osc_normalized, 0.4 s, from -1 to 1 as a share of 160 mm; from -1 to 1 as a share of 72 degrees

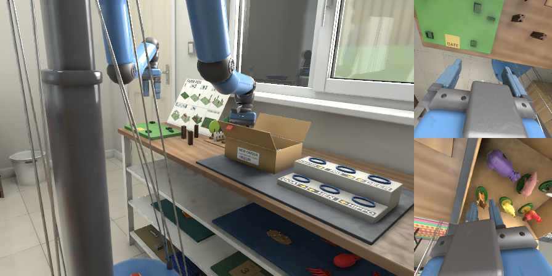R 470 -24 67, -12 -8 -99, 56 -83 0, 28. L 346 450 210, 0 0 -100, 0 -100 0, 94. Base. Camera -309 -744 372, 62 74 -26, 77 -64 3

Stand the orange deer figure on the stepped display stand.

[-0.002, 0.006, -0.112, -0.001, 0.003, 0.001, 0.47, 0.000, 0.000, 0.000, 0.000, 0.000, 0.000, -1.00, 0.000, 0.000, 0.000]
